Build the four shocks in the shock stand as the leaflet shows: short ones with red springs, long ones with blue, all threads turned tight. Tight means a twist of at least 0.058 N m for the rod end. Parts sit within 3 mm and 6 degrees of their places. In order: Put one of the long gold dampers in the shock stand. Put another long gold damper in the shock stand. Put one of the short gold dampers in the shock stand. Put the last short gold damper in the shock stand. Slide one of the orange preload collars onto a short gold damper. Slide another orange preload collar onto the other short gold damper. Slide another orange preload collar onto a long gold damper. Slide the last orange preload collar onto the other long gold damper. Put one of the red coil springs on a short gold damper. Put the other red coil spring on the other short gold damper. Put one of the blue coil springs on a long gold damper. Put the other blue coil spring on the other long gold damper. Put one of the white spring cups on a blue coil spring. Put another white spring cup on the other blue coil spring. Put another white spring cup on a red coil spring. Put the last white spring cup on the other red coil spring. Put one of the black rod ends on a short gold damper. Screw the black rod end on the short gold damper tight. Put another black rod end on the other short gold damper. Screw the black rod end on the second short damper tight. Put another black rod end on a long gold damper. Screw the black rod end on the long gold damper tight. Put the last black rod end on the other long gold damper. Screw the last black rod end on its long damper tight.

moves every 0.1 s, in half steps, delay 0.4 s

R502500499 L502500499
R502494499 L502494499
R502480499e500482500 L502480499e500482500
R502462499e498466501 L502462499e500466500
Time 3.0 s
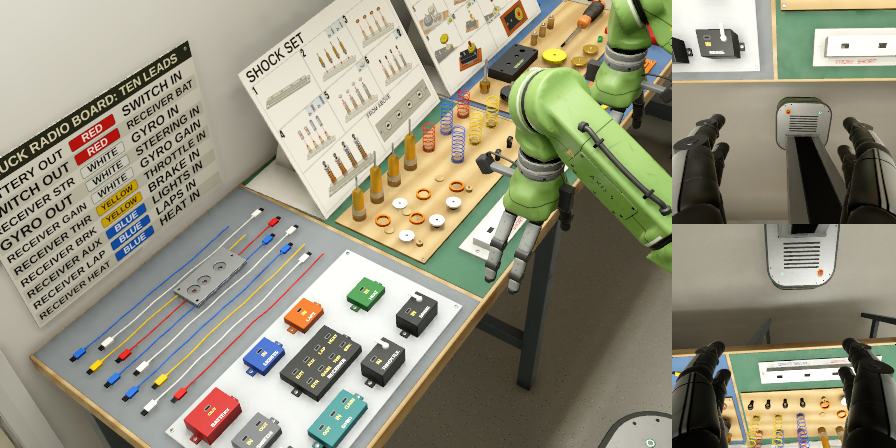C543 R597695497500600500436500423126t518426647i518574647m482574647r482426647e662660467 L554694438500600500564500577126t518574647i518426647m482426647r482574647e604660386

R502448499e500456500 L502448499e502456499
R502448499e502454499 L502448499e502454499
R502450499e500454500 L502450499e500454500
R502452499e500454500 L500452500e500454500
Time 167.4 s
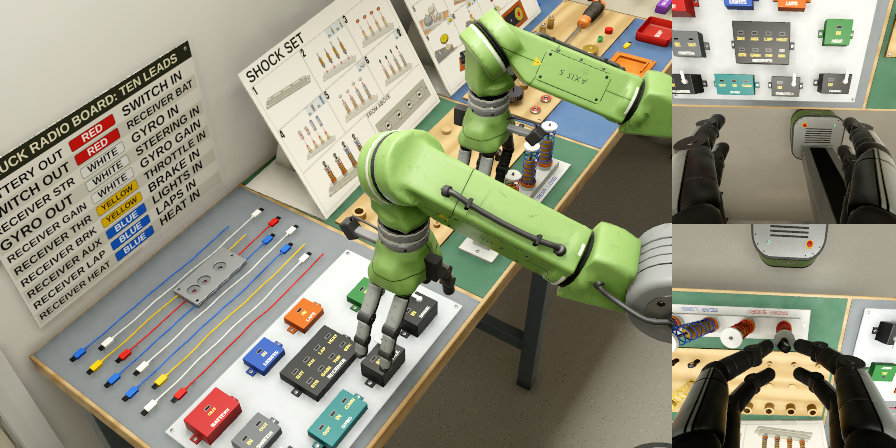C543 R544699479500600500464500407021t519482646i518519646m482518646r482481646e616654459 L508689405500600500561500579126t518574647i518426647m482426647r482574647e578648378

R514498484500376500500
R516498488498376501500
R520498490500378500500
R521498496500378500500
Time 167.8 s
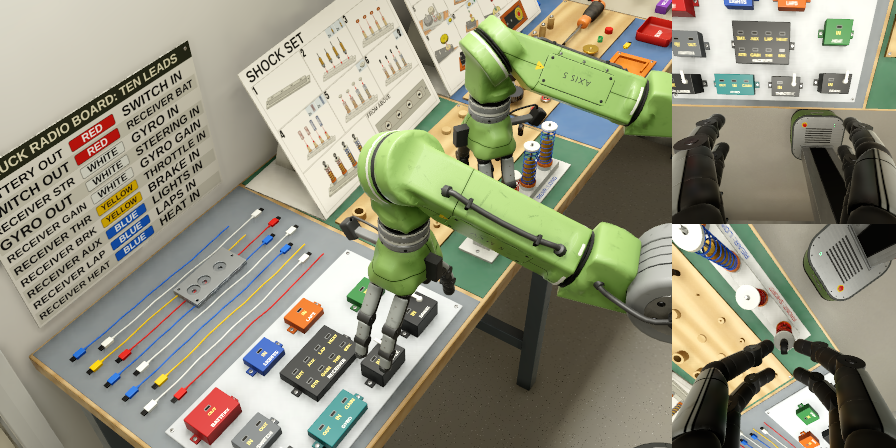C543 R544699475500600500548500412021t519482646i518519646m482518646r482481646e618652457 L508689405500600500561500579126t518574647i518426647m482426647r482574647e578648378

R521500499500376500500
R521500504500376500500
R520498506500378500500
R518498510500378500500
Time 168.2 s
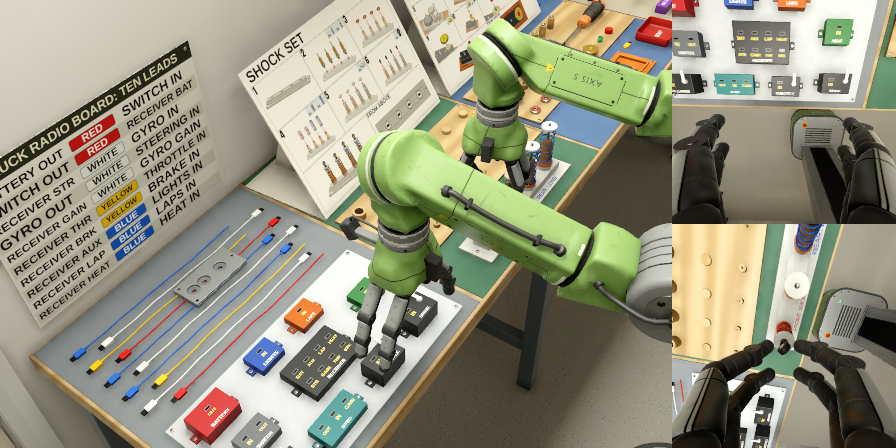C543 R547699473500600500598500480021t519482646i518519646m482518646r482481646e622650456 L508689405500600500561500579126t518574647i518426647m482426647r482574647e578648378

R516500514500376500500
R512500516500376500500
R508498516500380500500
R505498516500392500500
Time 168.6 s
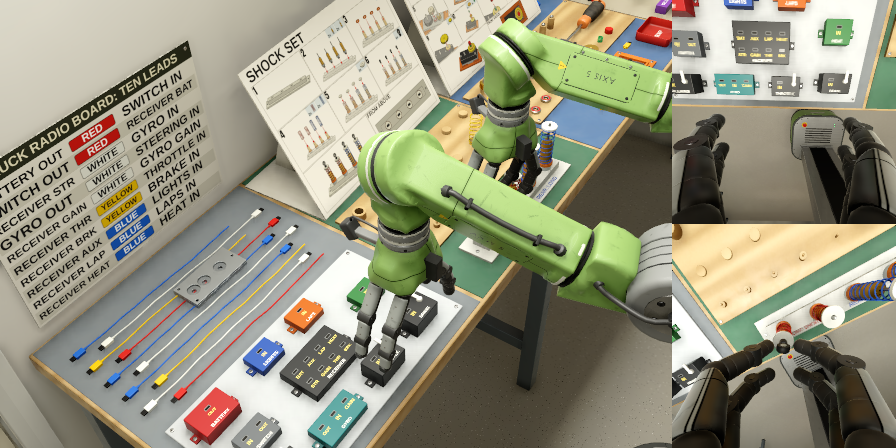C543 R551699474500600500578500562021t519482646i518519646m482518646r482481646e625648456 L508689405500600500561500579126t518574647i518426647m482426647r482574647e578648378

R502498515500412500500
R502498508500448500500
R502498503500480500500
R502498499
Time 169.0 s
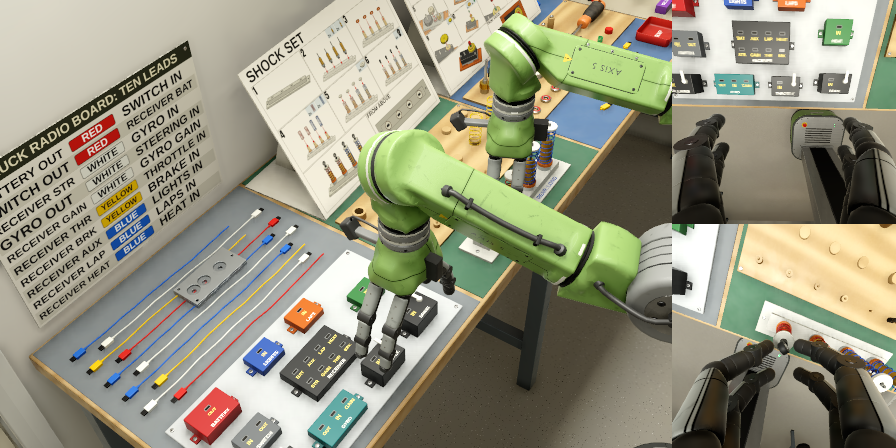C543 R552699477500600500504500600021t519482646i518519646m482518646r482481646e627644457 L508689405500600500561500579126t518574647i518426647m482426647r482574647e578648378

hold
Rt500502500i500498500m500498500r500502500
Rt500504500i500496500m500496500r500505500
Ri500496500m500495500
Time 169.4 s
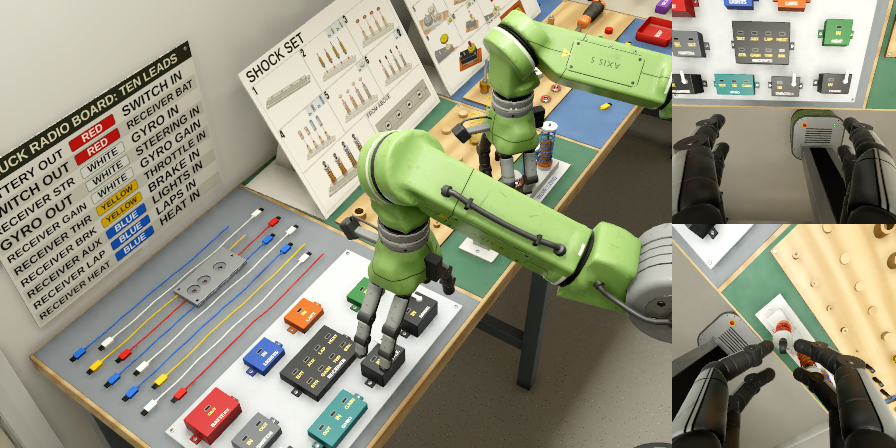C543 R552699479500600500472500596021t519482646i518519646m482518646r482481646e626643457 L508689405500600500561500579126t518574647i518426647m482426647r482574647e578648378

Rt500504500i500496500m500495500r500505500
Rt500504500i500495500m500495500r500505500
Rt500504500m500495500r500505500
Rt500504500i500495500m500495500r500505500
Rt500504500i500495500m500495500r500505500
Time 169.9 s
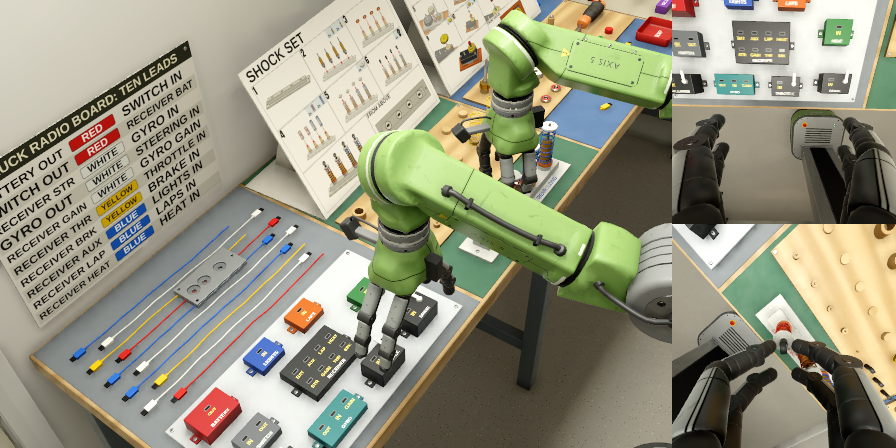C543 R552699478500600500472500596014t519485646i518515646m482515646r482485646e626643457 L508689405500600500561500579126t518574647i518426647m482426647r482574647e578648378

R503500498500506500500t500502500i500495500m500495500r500505500
R504500495500534500500t500503499i500495498m500495498r500505498
R504500491500568500500t500511494i500483491m500484491r500516491
R501500486500598500500t500519490i500473484m500474484r500526484e500496496 Le498502501
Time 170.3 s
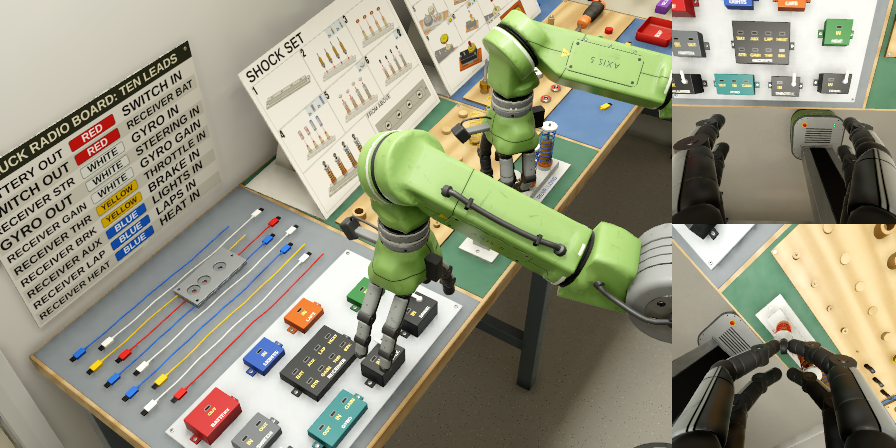C543 R552699478500600500472500596005t519490646i518511647m482509647r482491647e626643457 L508689405500600500561500579126t518574647i518426647m482426647r482574647e578648378

R499500482500616500500t500522487i500470481m500472481r500528481e497498495
R496498482500622500500t500521488i500470482m500472482r500528482
R492500484500624500500
R487498487500624500500
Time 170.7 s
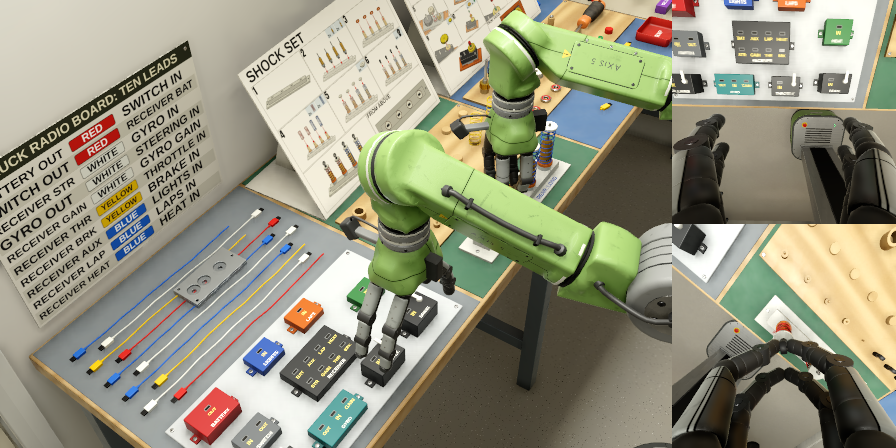C543 R552699477500600500504500600002t519491646i518509646m482505645r482494646e626644457 L508689405500600500561500579126t518574647i518426647m482426647r482574647e578648378

R486498492500624500500
R484498496501622502500
R485498498501622502500
R485498502500624500500
